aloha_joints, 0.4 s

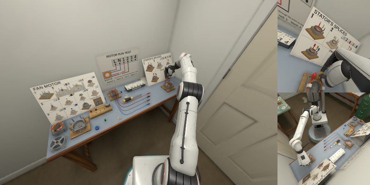R joints 19 52 43 6 64 -59, 865 -174 109, 0 0 -100, 97 25 0, 0, tips 21 51 176, 23 79 178, 9 64 89, -14 61 79, -31 60 72. Torso joints 371. Base. Head -1 42. Camera 27 153 665, 74 -2 -67, -2 -100 0
[0.325, 0.909, 0.749, 0.112, 1.123, -1.036, 0.00, 0.021, 0.051, 0.176, 0.023, 0.079, 0.178, 0.009, 0.064, 0.089, -0.014, 0.061, 0.079, -0.031, 0.060, 0.072, 0.371, 0.000, 0.000, 0.000, -0.024, 0.735]

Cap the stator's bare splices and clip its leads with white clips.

[0.323, 0.901, 0.745, 0.107, 1.133, -1.033, 0.02, 0.021, 0.048, 0.177, 0.023, 0.082, 0.179, 0.009, 0.064, 0.089, -0.015, 0.061, 0.080, -0.031, 0.060, 0.072, 0.372, 0.000, 0.000, 0.000, -0.023, 0.736]
